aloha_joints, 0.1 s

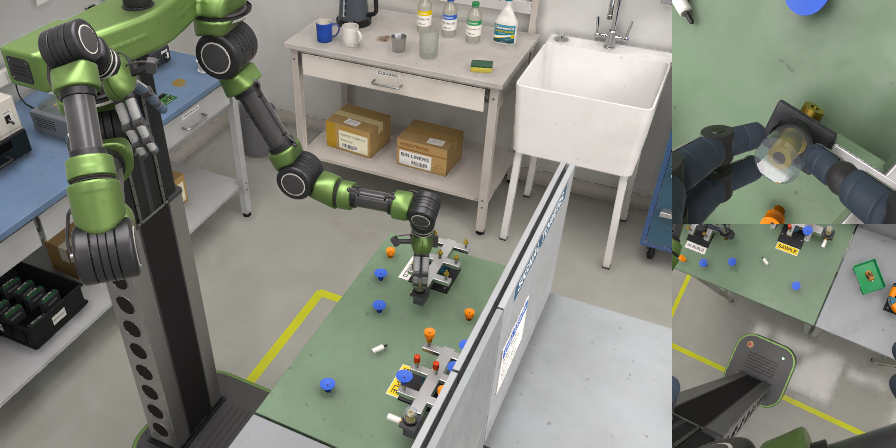R joints 48 81 143 -27 94 -6, 234 -231 1605, 32 22 -92, 47 -88 -5, 126, tips 0 -75 146, 12 74 147, -12 74 147. L joints 6 22 69 -19 -96 -77, 599 267 953, 11 -33 -94, -34 88 -34, 23, tips 0 20 145, 12 -19 146, -12 -19 146. Torso joints 812. Base. Camera 1125 -1134 2285, -39 70 -61, 88 47 -3
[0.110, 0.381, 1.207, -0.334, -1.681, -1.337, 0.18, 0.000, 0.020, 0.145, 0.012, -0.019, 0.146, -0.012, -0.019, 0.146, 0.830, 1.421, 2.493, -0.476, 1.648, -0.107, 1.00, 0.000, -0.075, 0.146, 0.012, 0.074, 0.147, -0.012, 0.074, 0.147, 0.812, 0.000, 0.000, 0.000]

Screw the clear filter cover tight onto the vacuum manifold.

[0.104, 0.403, 1.175, -0.332, -1.450, -1.926, 0.06, 0.000, 0.010, 0.142, 0.012, -0.014, 0.144, -0.012, -0.013, 0.144, 0.833, 1.421, 2.494, -0.474, 1.647, -0.109, 1.00, 0.000, -0.075, 0.146, 0.012, 0.074, 0.147, -0.012, 0.074, 0.147, 0.812, 0.000, 0.000, 0.000]
